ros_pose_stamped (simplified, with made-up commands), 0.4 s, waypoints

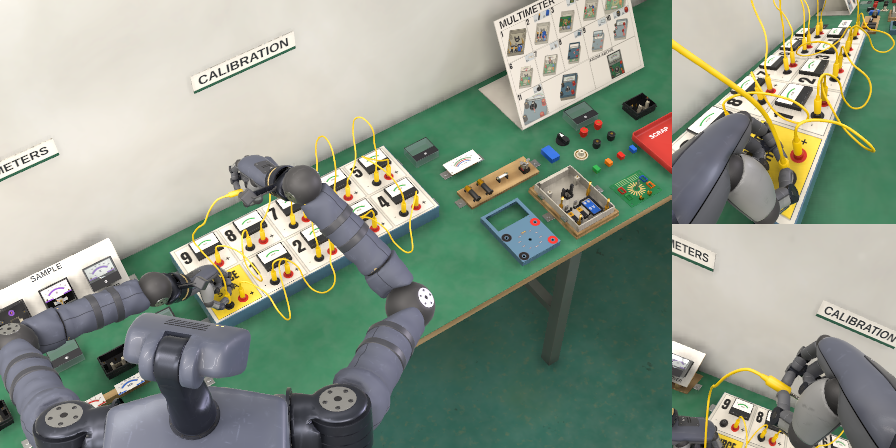R 618 -38 384, 13 43 -89, 84 42 33, 0, tips 18 36 105, 19 56 107, 7 45 63, -11 43 56, -22 42 51. L 584 28 66, -10 -46 -88, -96 27 -3, 1, tips 18 -35 107, 19 -56 108, 6 -45 63, -10 -43 56, -22 -42 51. Base. Camera -707 -281 1894, 63 3 -78, -4 -100 -6
right_pose: {position: {x: 0.6177, y: -0.0377, z: 0.3838}, orientation: {x: -0.488, y: -0.842, z: -0.224, w: 0.050}}
right_gripper: {position: 0.0000}
right_thumb: {thumb_x: 0.0181, thumb_y: 0.0362, thumb_z: 0.1051}
right_index: {index_x: 0.0187, index_y: 0.0558, index_z: 0.1069}
right_middle: {middle_x: 0.0067, middle_y: 0.0446, middle_z: 0.0627}
right_ring: {ring_x: -0.0105, ring_y: 0.0429, ring_z: 0.0558}
right_little: {little_x: -0.0221, little_y: 0.0420, little_z: 0.0509}
left_pose: {position: {x: 0.5843, y: 0.0279, z: 0.0656}, orientation: {x: 0.582, y: -0.776, z: 0.159, w: 0.183}}
left_gripper: {position: 0.0011}
left_thumb: {thumb_x: 0.0183, thumb_y: -0.0345, thumb_z: 0.1068}
left_index: {index_x: 0.0188, index_y: -0.0564, index_z: 0.1085}
left_middle: {middle_x: 0.0062, middle_y: -0.0449, middle_z: 0.0628}
left_ring: {ring_x: -0.0100, ring_y: -0.0433, ring_z: 0.0558}
left_little: {little_x: -0.0218, little_y: -0.0417, little_z: 0.0511}
base: {forward: 0.0000, left: 0.0000, turn_left: 0.000}

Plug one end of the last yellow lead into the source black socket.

right_pose: {position: {x: 0.6186, y: -0.0377, z: 0.3834}, orientation: {x: -0.489, y: -0.842, z: -0.222, w: 0.054}}
right_thumb: {thumb_x: 0.0202, thumb_y: 0.0523, thumb_z: 0.0971}
right_index: {index_x: 0.0237, index_y: 0.0368, index_z: 0.0900}
right_ring: {ring_x: -0.0098, ring_y: 0.0423, ring_z: 0.0563}
right_little: {little_x: -0.0214, little_y: 0.0412, little_z: 0.0515}
left_pose: {position: {x: 0.5834, y: 0.0279, z: 0.0584}, orientation: {x: 0.582, y: -0.775, z: 0.161, w: 0.186}}
left_gripper: {position: 0.0006}
left_thumb: {thumb_x: 0.0206, thumb_y: -0.0571, thumb_z: 0.0919}
left_index: {index_x: 0.0234, index_y: -0.0345, index_z: 0.0916}
left_middle: {middle_x: 0.0062, middle_y: -0.0439, middle_z: 0.0634}
left_ring: {ring_x: -0.0103, ring_y: -0.0427, ring_z: 0.0559}
left_little: {little_x: -0.0211, little_y: -0.0409, little_z: 0.0518}
